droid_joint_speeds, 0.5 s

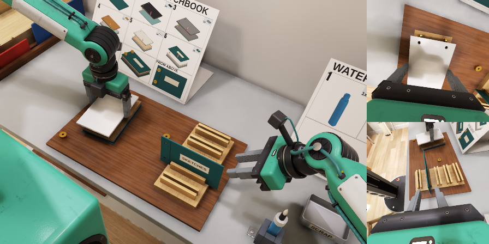R joints 107 70 -115 119 -49 53 -65, 470 -220 158, -6 70 -71, 100 8 -1, 36. L joints 111 40 -125 119 94 -64 -96, 489 179 72, 1 0 -100, 18 -98 0, 100. Torso joints 558. Base. Camera 44 -311 771, 57 32 -76, 56 -83 7

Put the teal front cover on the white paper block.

[-0.16, -0.18, -0.04, 0.04, -0.13, -0.29, 0.08, 0.67, -0.05, -0.02, 0.00, -0.09, -0.01, 0.01, -0.06, 0.18, 0.000, 0.000, 0.000, 0.000]
